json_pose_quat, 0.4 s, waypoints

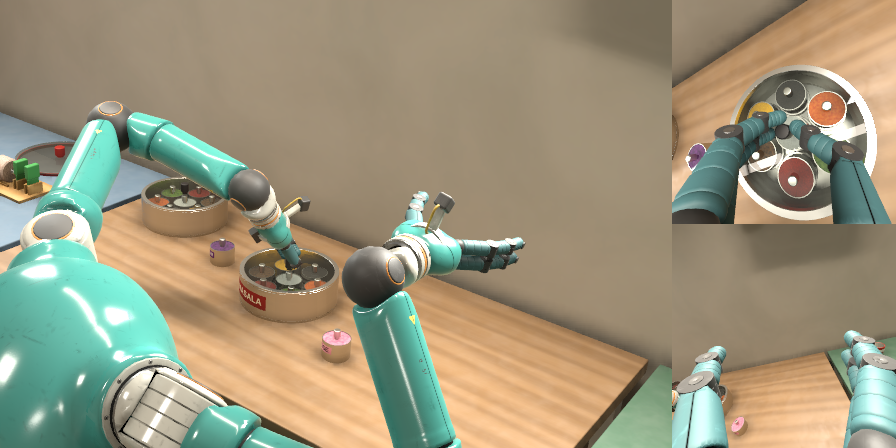R 495 -244 402, 92 40 -7, 37 -90 -22, 126, tips 0 -75 146, 12 74 147, -12 74 147. L 548 292 95, 55 26 -79, -3 -94 -33, 9, tips 0 15 146, 12 -5 146, -12 -17 148. Base. Camera -294 -1115 935, 50 75 -42, 85 -53 6
{"right": {"position": [0.495, -0.244, 0.402], "rotation": [0.212, -0.728, -0.068, -0.649], "gripper": 0.126, "thumb": [0.000, -0.075, 0.146], "index": [0.012, 0.074, 0.147], "middle": [-0.012, 0.074, 0.147]}, "left": {"position": [0.548, 0.292, 0.095], "rotation": [0.158, -0.945, 0.063, -0.281], "gripper": 0.009, "thumb": [0.000, 0.015, 0.146], "index": [0.012, -0.005, 0.146], "middle": [-0.012, -0.017, 0.148]}, "base": [0.000, 0.000, 0.000]}

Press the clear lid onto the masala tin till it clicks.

{"left": {"position": [0.525, 0.310, 0.140], "rotation": [0.158, -0.945, 0.064, -0.280], "gripper": 0.042, "thumb": [0.000, 0.033, 0.145], "index": [0.012, -0.030, 0.146], "middle": [-0.012, -0.032, 0.147]}}
